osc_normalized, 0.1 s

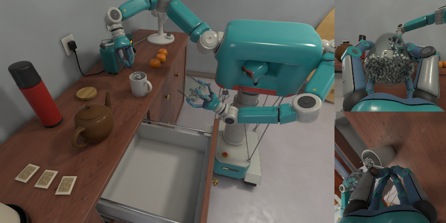R 294 -622 346, 32 36 -88, -94 -2 -35, 1, tips 0 -6 122, 9 0 125, 0 8 124, -8 0 123. L 326 -292 274, 0 -86 52, -66 39 65, 81, tips 0 47 123, 50 0 123, 0 -48 123, -46 0 123. Camera 1022 -207 770, -71 -22 -67, -28 96 -2

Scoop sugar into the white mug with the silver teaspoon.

[0.006, 0.017, 0.005, -0.071, 0.075, -0.033, 1.00, 0.000, 0.000, 0.000, 0.000, 0.000, 0.000, 0.000, 0.000, 0.000, 0.000, 0.000, 0.000, 0.000, 0.000, 0.000, 0.000, 0.000, 0.000, -0.06, 0.000, 0.000, 0.000, 0.000, 0.000, 0.000, 0.000, 0.000, 0.000, 0.000, 0.000, 0.000]
